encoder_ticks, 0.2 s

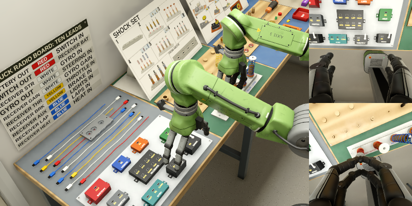R joints -24 0 58 49 130 134 -96, 505 -8 111, 0 0 -100, -35 -94 0, 1, tips 18 -8 147, 18 9 147, -18 6 146, -18 -3 146. L joints 16 -16 71 59 118 151 -169, 471 311 152, 0 0 -100, 0 -100 0, 126, tips 18 74 147, 18 -74 147, -18 -74 147, -18 74 147. Torso joints 812. Base. Camera 117 815 910, 49 -54 -69, -79 -61 -8
1775,2045,2704,2601,3528,3578,960,1,18,-8,147,18,9,147,-18,6,146,-18,-3,146,2233,1865,2853,2723,3387,3763,129,126,18,74,147,18,-74,147,-18,-74,147,-18,74,147,812,0,0,2048

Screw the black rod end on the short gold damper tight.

1769,2091,2631,2642,3509,3605,1300,0,18,15,133,18,-24,126,-18,-23,127,-18,26,126,2233,1866,2853,2722,3387,3763,129,126,18,74,147,18,-74,147,-18,-74,147,-18,74,147,812,0,0,2048
